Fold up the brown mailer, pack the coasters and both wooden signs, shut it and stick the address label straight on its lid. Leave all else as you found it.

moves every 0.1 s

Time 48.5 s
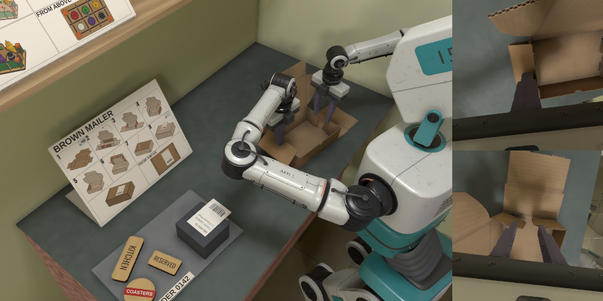C547 R589765539498600501568502427046e663679538 L546758498506600506574492567000e509698428

L520508520506500492500e501506505
L515514516505501493500
L511516512505500494500
L509517510506500493500
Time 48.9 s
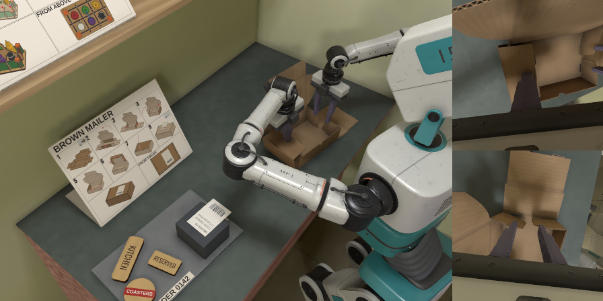C547 R589765539498600501568502427046e663679538 L555762506517597516572477565000e509701429

L506517507507500491500
L502517503508500490500
L498515500509500490500
L495517497507500491500
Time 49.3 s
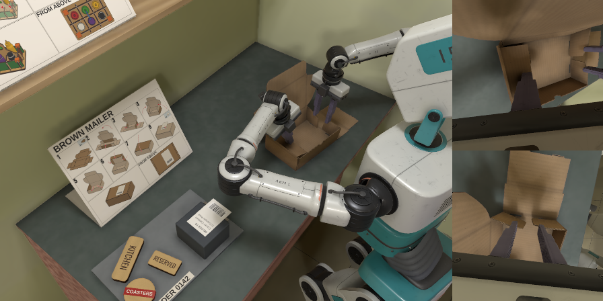C547 R589766538498600501568502427045e663679538 L557766508531591529568458560000e506709420

L494518497504500493500
L497514499503500496500
L498508500
hold
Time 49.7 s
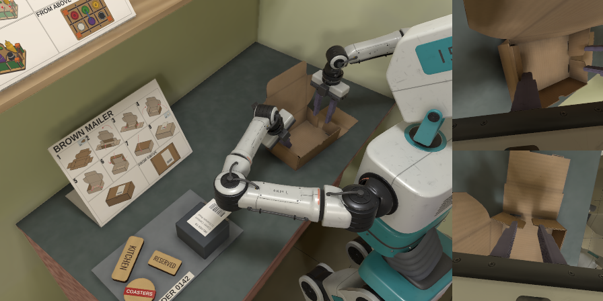C547 R589766538498600501568502427045e663679538 L556770507537586535565449557000e504714414

hold
L497508498493500505500
L496512497488500511500
L495513496486500514500
